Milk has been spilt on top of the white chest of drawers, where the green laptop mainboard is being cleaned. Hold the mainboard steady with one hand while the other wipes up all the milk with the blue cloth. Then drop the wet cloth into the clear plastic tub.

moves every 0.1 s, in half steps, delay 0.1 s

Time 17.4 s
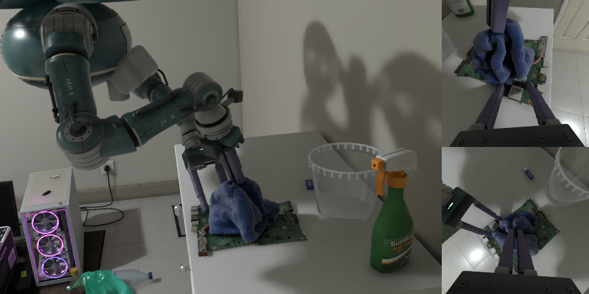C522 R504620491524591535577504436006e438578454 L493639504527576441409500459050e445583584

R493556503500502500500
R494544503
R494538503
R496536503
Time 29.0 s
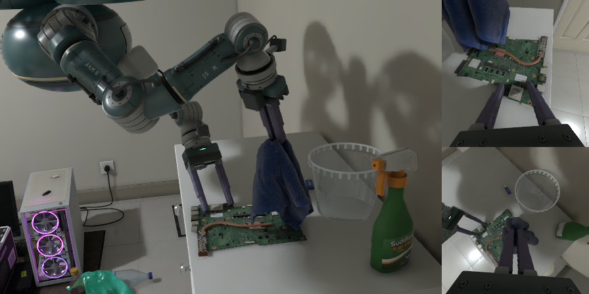C522 R525590478524591535577504436006e461562456 L493639504527576440409500459050e445583584

hold
hold
hold
hold
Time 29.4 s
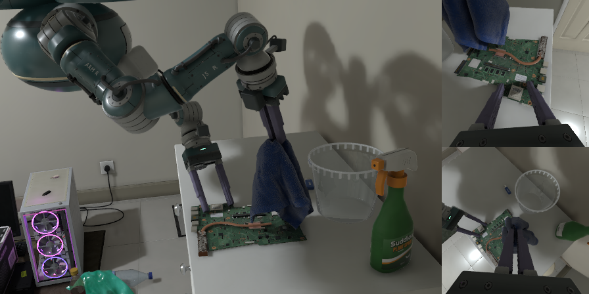C522 R525590478524591535577504436006e461562456 L493639504527576440409500459050e445583584

hold
hold
hold
hold
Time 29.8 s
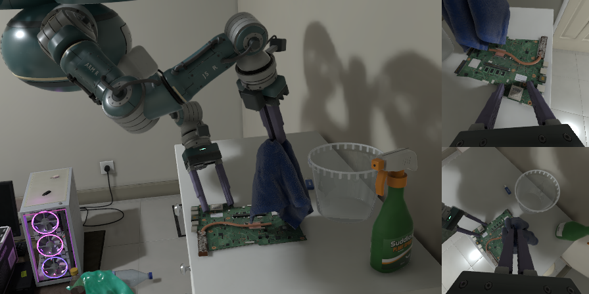C522 R525590478524591535577504436006e461562456 L493639504527576440409500459050e445583584

hold
hold
hold
hold
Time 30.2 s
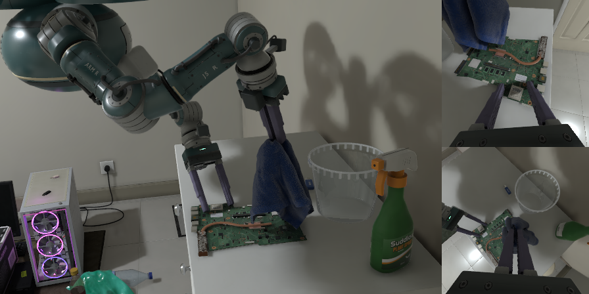C522 R525590478524591535577504436006e461562456 L493639504527576440409500459050e445583584

hold
hold
hold
hold
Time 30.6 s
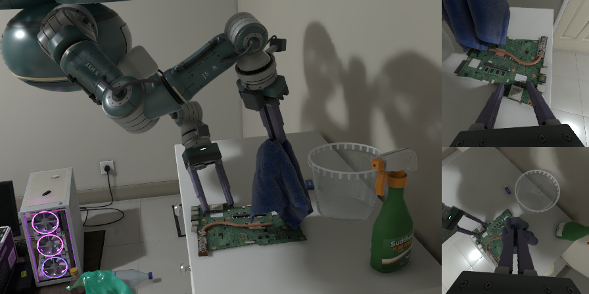C522 R525590478524591535577504436006e461562456 L493639504527576440409500459050e445583584

hold
hold
hold
hold
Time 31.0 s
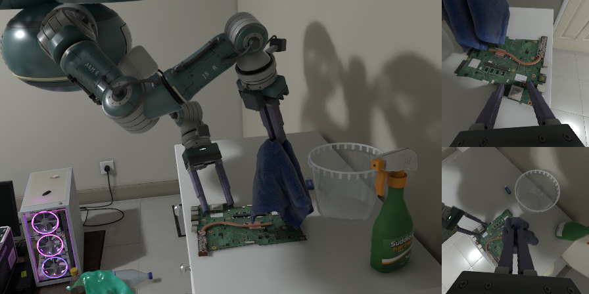C522 R525590478524591535577504436006e461562456 L493639504527576440409500459050e445583584

hold
hold
hold
hold
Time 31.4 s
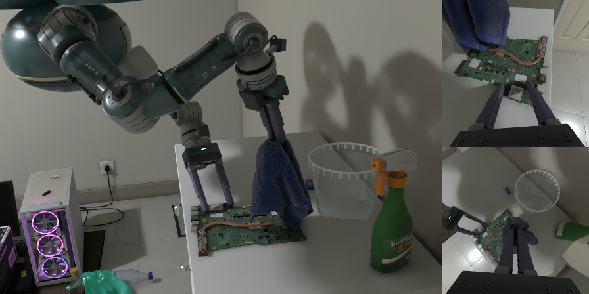C522 R525590478524591535577504436006e461562456 L493639504527576440409500459050e445583584

hold
hold
hold
hold
